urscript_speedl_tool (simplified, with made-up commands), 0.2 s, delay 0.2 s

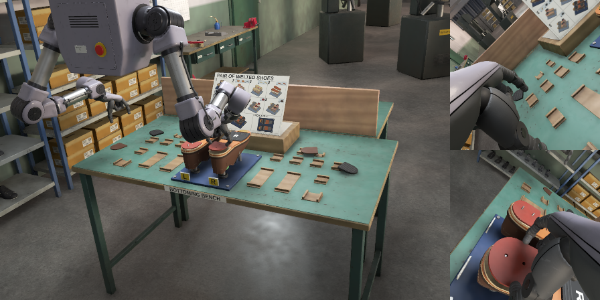R -71 679 1628, 0 100 -4, -83 2 56, 41, tips 15 9 117, 24 85 117, 5 45 63, -12 43 55, -28 40 51. L -539 617 1896, 7 99 14, -61 15 -77, 57, tips 15 3 124, 25 -95 125, 5 -43 74, -11 -40 66, -27 -38 60. Base. Camera 837, -3 40 92, 100 7 0

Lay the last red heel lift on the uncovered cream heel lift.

right: speedl(in_tool([0.000, 0.001, 0.019, 0.00, 0.00, 0.00]), a=5)
right: rq_move(186)
right: set_thumb([0.000, 0.000, 0.000])
right: set_index([0.000, 0.000, 0.000])
right: set_middle([0.000, 0.000, 0.000])
right: set_ring([0.000, 0.000, 0.000])
right: set_little([0.000, 0.000, 0.000])
left: speedl(in_tool([0.000, 0.000, 0.000, 0.00, 0.00, 0.00]), a=5)
left: rq_move(103)
left: set_thumb([0.000, 0.000, 0.000])
left: set_index([0.000, 0.000, 0.000])
left: set_middle([0.000, 0.000, 0.000])
left: set_ring([0.000, 0.000, 0.000])
left: set_little([0.000, 0.000, 0.000])
set_base([0.000, 0.000, 0.00])
